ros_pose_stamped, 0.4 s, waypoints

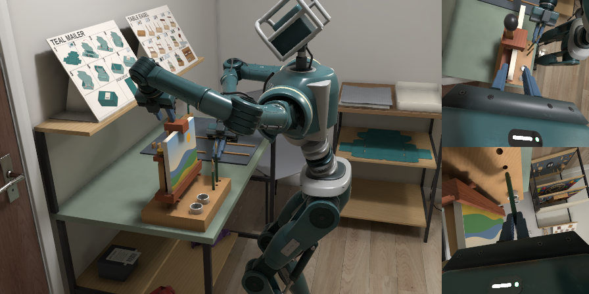R 288 164 160, 0 82 -57, -100 -1 0, 8. L 381 358 366, 1 -58 -82, -100 0 -1, 32. Base. Camera -198 1585 835, 29 -87 -39, -95 -30 -3
right_pose: {position: {x: 0.2885, y: 0.1639, z: 0.1597}, orientation: {x: -0.630, y: 0.625, z: 0.326, w: 0.327}}
right_gripper: {position: 0.0077}
left_pose: {position: {x: 0.3805, y: 0.3584, z: 0.3661}, orientation: {x: 0.672, y: -0.676, z: 0.218, w: 0.211}}
left_gripper: {position: 0.0317}
base: {forward: 0.0000, left: 0.0000, turn_left: 0.000}

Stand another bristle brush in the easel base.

right_pose: {position: {x: 0.2895, y: 0.1659, z: 0.1532}, orientation: {x: -0.633, y: 0.630, z: 0.320, w: 0.318}}
right_gripper: {position: 0.0000}
left_pose: {position: {x: 0.3806, y: 0.3585, z: 0.3661}, orientation: {x: 0.672, y: -0.676, z: 0.218, w: 0.212}}
base: {forward: 0.0000, left: -0.0001, turn_left: 0.000}
